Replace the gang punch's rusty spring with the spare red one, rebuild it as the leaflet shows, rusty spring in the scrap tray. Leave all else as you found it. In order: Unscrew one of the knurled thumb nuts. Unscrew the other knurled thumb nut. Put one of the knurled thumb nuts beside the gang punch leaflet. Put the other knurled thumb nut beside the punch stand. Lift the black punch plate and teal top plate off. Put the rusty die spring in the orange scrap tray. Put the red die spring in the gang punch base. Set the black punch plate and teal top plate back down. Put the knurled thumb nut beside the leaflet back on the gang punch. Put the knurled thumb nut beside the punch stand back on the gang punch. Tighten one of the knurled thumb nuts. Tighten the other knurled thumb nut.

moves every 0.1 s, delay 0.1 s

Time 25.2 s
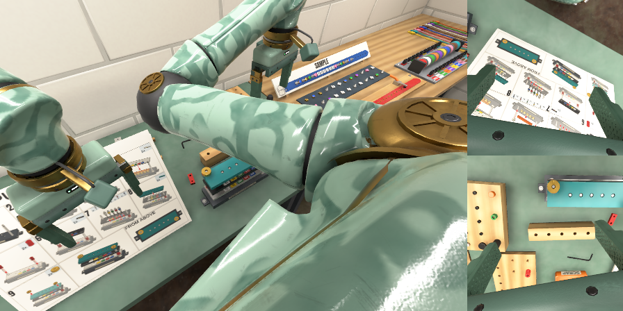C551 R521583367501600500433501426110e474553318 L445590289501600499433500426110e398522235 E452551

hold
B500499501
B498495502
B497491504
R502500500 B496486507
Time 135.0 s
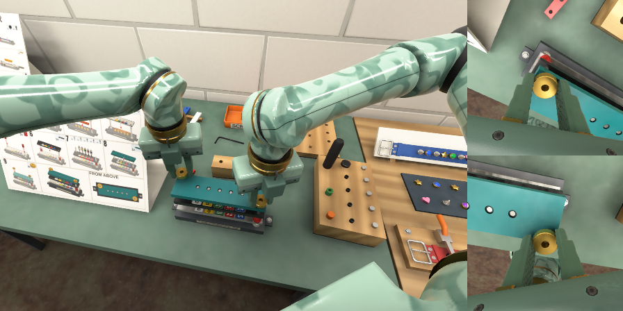C549 R512602307500600500597500524025e582536326 L469603324500600500599500513026e414533279 E478549

R501501500500525500500 L500501500500525500500
R501501500500550499500 L500500500500550500500
R501501500500560499500 L500500499500560500500
R501501499500560499500 L500500499500560500500
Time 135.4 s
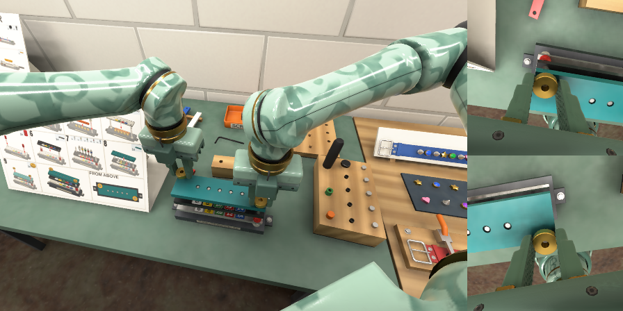C549 R513602307499600500597501477025e582534326 L469603325500600500594499466026e415531279 E478549

R501501499499560499500 L501500499500559500500
R501501499499561499500 L501500499500560500500
R501501499499561499500 L501500499500560500500
R501501499499560499500 L501500499500560500500
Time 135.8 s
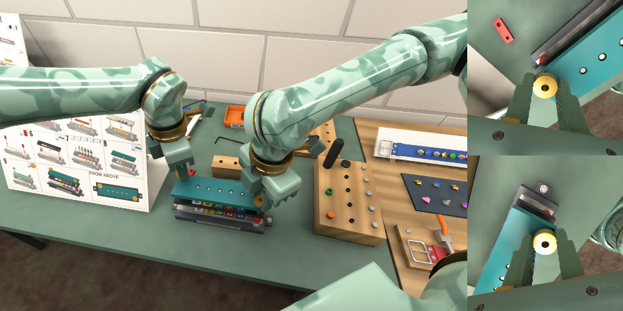C549 R513602307499600501543501410025e581529326 L469603324500600500533499405026e416528279 E478549

R501501500498559499500 L501500499500560500500
R501500500498560499500 L501500499501559500500
R500500500499560499500 L501500499500560500500
R500500500499559499500 L501500499500560500500
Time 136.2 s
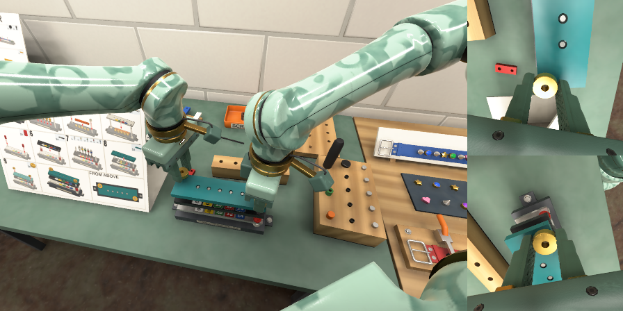C549 R513602307499600501456501410025e580524325 L470603324500600500446500416026e417526279 E478549

R500500500499560499500 L500500499500559500500
R500500501499556499500 L500500499500555500500
R500500501499534500500 L500500499500534500500
R501500501499513500500 L501500499500513500500
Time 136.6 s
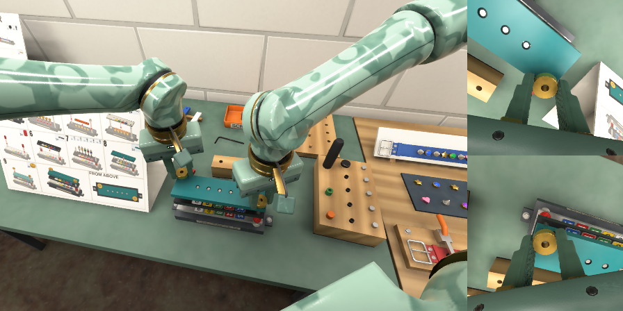C549 R513603307500600501404500471025e577519325 L469603324500600500402500482026e417524279 E478549

R501500501500502500500
hold
hold
R500500500500500500500
hold
hold
hold
R500499500500500500500
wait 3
R500500500500500500511 L501500499500499500510
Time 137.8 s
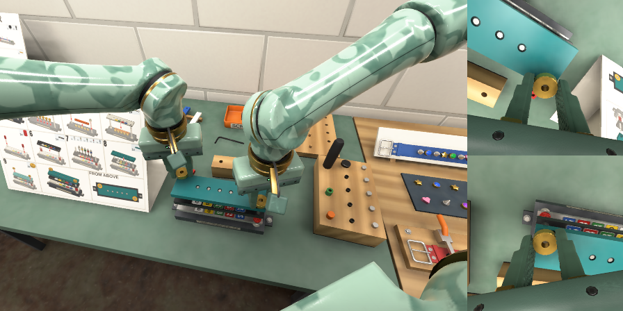C549 R513603307500600500403500477025e577518325 L469603324500600500401500487026e418524279 E478549

R500500500500498500500 L501500499500498500500
R501500500500492500500 L500500500500493500500
R501500500500473500500 L500499500500474500500
R500500500500455501500 L500499500500455500500
